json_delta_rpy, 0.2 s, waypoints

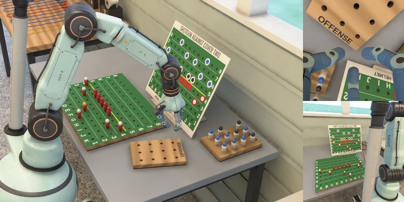R 415 -118 114, 11 -1 -99, 15 99 1, 29, tips 0 -23 146, 19 11 146, -20 11 147. Base. Camera -284 -1264 1092, 39 74 -55, 89 -46 1

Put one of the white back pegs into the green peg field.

{"arm": {"position": {"x": 44.4, "y": -33.9, "z": -2.2}, "rotation": {"roll": -0.4, "pitch": -0.9, "yaw": 0.8}, "thumb": {"thumb_x": 0.0, "thumb_y": -0.1, "thumb_z": 0.0}, "index": {"index_x": -0.8, "index_y": -0.5, "index_z": 0.1}, "middle": {"middle_x": 0.5, "middle_y": 0.4, "middle_z": 0.2}}, "base": {"forward": -0.2, "left": 0.0, "turn_left": 0.0}}
